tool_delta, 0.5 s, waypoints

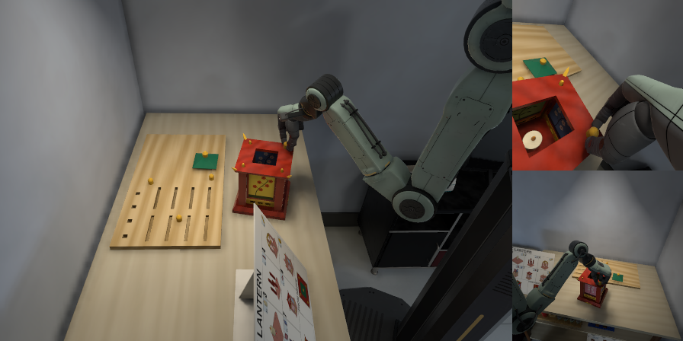R 118 647 874, 0 100 -1, -35 1 94, 6, tips 20 38 148, 21 73 150, 8 54 76, -13 51 67. Base. Camera 846, 2 66 75, 100 -3 0

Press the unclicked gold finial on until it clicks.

R501500492490499499506t500496500i499505500m500499501r500499502 B500500500
